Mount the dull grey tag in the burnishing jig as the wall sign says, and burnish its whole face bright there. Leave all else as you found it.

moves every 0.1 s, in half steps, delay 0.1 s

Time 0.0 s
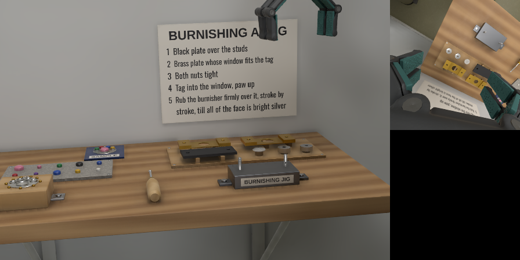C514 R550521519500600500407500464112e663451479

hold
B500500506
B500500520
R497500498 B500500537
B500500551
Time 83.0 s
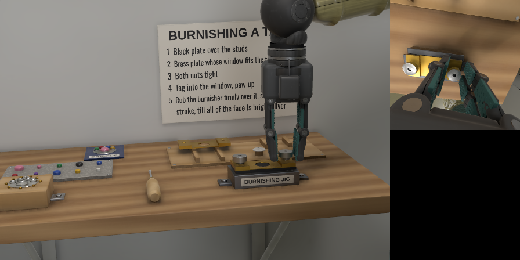C514 R539565488500600500600500505030e653494526

R499500499500396500500e496536518
R499500499500396500500
R500502500500396500500e498536518
R500500500501396501500
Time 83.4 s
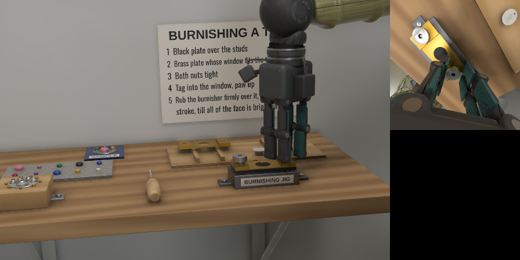C514 R539565488500600500566500575030e652501530

R500500500500420500500
R500500497500460500500
R499500499
hold
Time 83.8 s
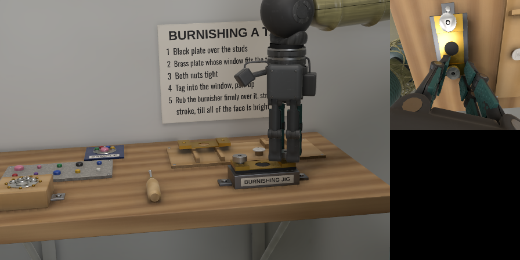C514 R539565487500600500525500597030e652505532

hold
R500500500500524500470e499498499
R500500500500550500500
R499500499500576500500e503480492
R500498506500596500500
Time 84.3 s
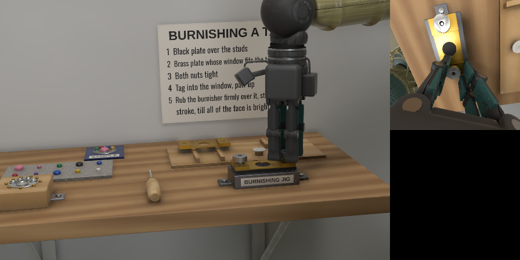C514 R539565487499600500542501591022e652504532

R500498506500604500500e504468484
R500498506500606500500
R500498506500606500500e504466482
R500498506500606500500
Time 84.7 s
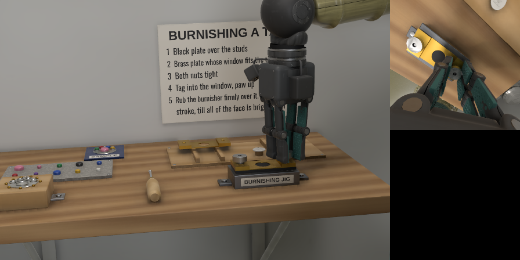C514 R539565487500600500593501538021e652498529

R499498504500606500500e503464480
R499498504500606500500
R499498504500608500500e502460476
R499498504500610500500
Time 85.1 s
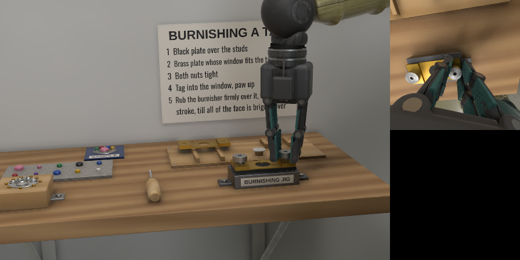C514 R539565487499600500592500461021e653490524

R499498504499610499500e500458472
R499498504499612499500
R499498504500612500500e496454467
R499498504500610500500
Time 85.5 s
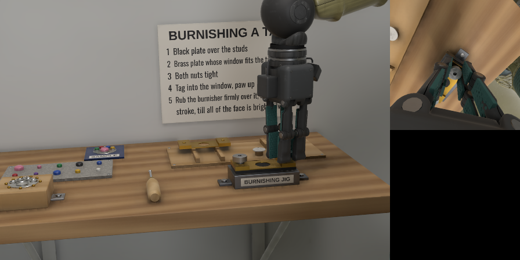C514 R539565487500600499533500406021e653481518

R499498504500610500500e493450462
R499498504499612499500
R499498504499612499500e491446453
R499498504501612499500e489446449
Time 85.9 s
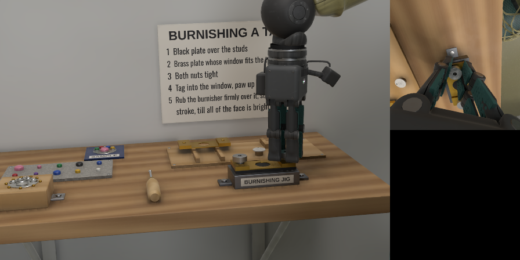C514 R539565487500600499453499412021e652470510

R499498504501610499500
R499498504501610499500e482438439
R499498504501612499500
R499498504501612499500e474434425
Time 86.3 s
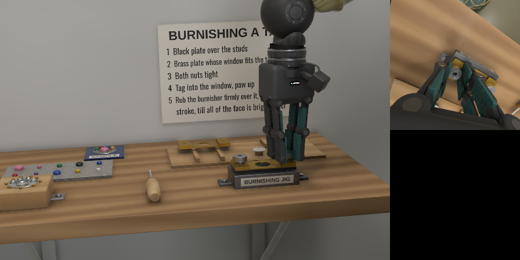C514 R539565487500600499403500475021e649458499

R499498504501612499500
R499498504501610499500e464438415
R499498504501582499500
R499498504501538499500
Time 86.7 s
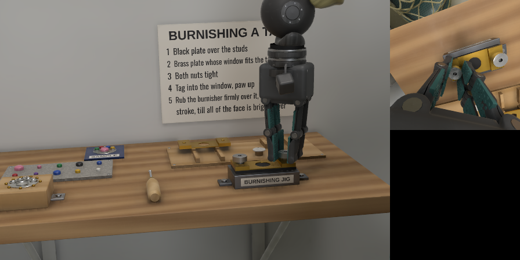C514 R539565487500600500416500555021e643445482

hold
hold
R500500500500500500500
hold
hold
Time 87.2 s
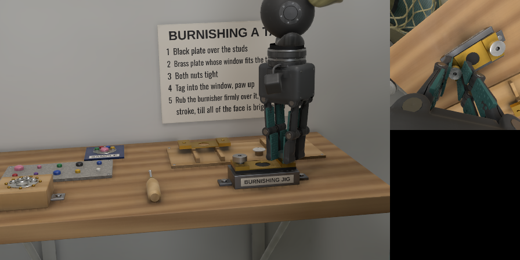C514 R539565487500600500427500568021e641442478

hold
R500498503500478500510
R499498504500450500509e521528541
R500498503500422500500e529544564
R500500500500402500500e532556575
